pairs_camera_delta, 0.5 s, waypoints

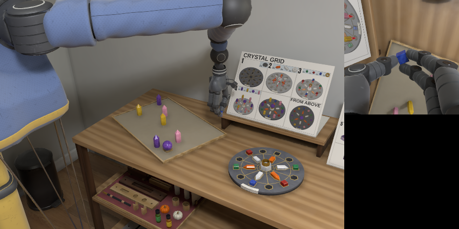R 214 -20 1714, 6 88 48, -65 40 -65, 7, tips 0 -18 176, 15 17 178, -15 6 176. Base. Camera 981, -7 -87 -48

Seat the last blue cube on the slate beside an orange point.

position x=+84 y=+54 z=-82 rotation rx=-2.9 ry=-34.4 rz=-19.2 grip=-7 thumb thumb_x=+0 thumb_y=+5 thumb_z=-2 index index_x=+0 index_y=-9 index_z=-3 middle middle_x=+0 middle_y=-1 middle_z=+0 | base forward=+0 left=+0 turn_left=+0.0
